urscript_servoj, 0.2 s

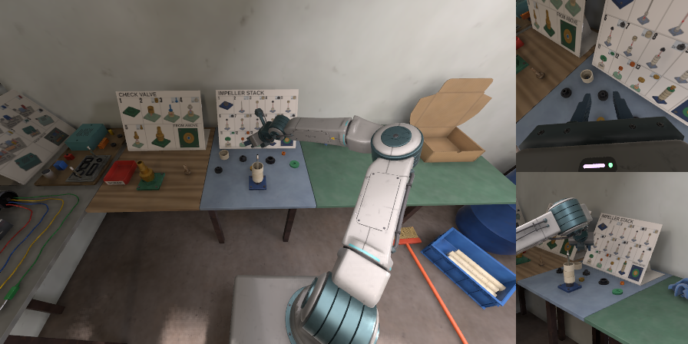R joints 35 65 72 97 96 -26 22, 708 191 960, 52 51 -68, 70 -72 0, 40. Torso joints 515. Camera 3 151 1525, 67 1 -74, 1 -100 0
servoj([0.6183, 1.1412, 1.2631, 1.7000, 1.6809, -0.4471, 0.3882])
rq_move(162)
set_torso([0.515])

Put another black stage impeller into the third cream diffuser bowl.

servoj([0.5880, 1.3482, 1.3273, 1.5514, 1.8021, -0.5065, -0.0097])
